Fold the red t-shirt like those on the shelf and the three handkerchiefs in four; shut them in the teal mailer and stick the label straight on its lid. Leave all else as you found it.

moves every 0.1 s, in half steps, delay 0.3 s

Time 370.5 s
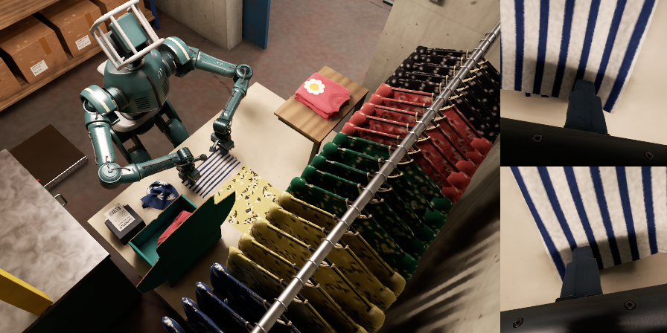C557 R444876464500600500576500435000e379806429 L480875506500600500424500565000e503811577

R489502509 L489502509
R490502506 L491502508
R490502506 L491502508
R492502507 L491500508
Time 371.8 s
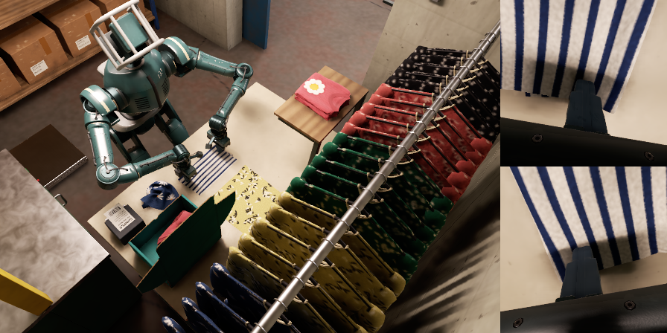C557 R440876467500600500576500435000e377806429 L476875510500600500424500565000e503811579

R535494467 L536496471
R537496466 L537498473
R535502467 L536502474
R535508467 L533508474
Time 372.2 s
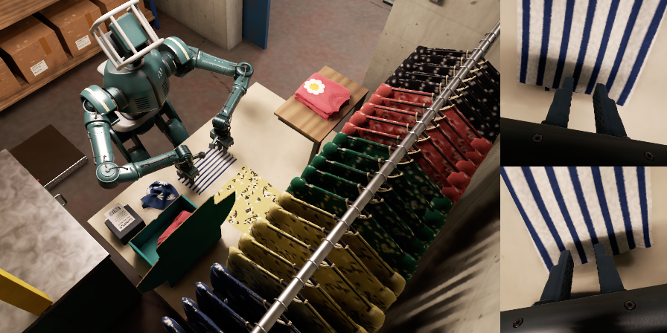C557 R445872462499600501576501435029e380804429 L482870505499600500424500565029e503809577

R535512467 L532510475
R532512470 L529510478
R518506481 L518508487
hold
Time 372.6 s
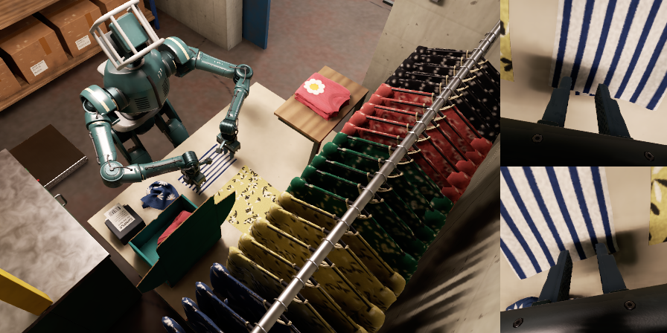C557 R453872454499600501576501435029e384805431 L490871499499600500424499565029e502809573

L500500500
R500500500
hold
hold
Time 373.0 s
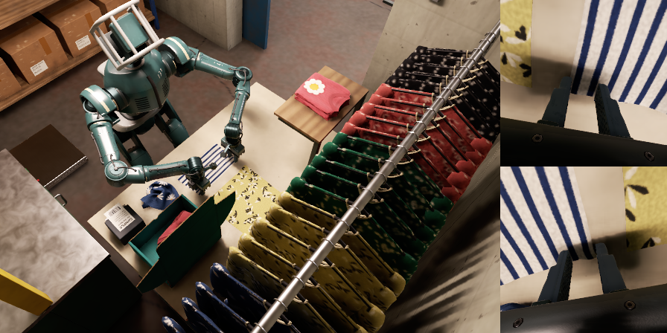C557 R456874451499600500576501435029e385805432 L493872497499600500424500565029e502810572

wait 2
R502502499500500500495
R503504497 L502504499
R503506497 L502506499502500499500
R502506499 L500508500
R500506500 L500508500
R500506500 L500508500
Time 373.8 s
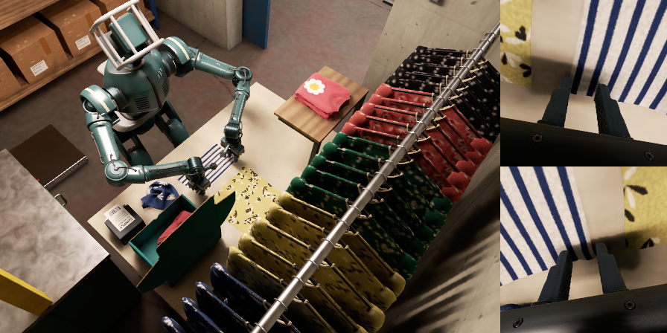C557 R457874451500600500576500435029e386806432 L493873497500600500424500565029e502810571

R500508500 L500506500
R500508500 L500506500
R500506500 L500506500
R500506500 L500508500500500500497
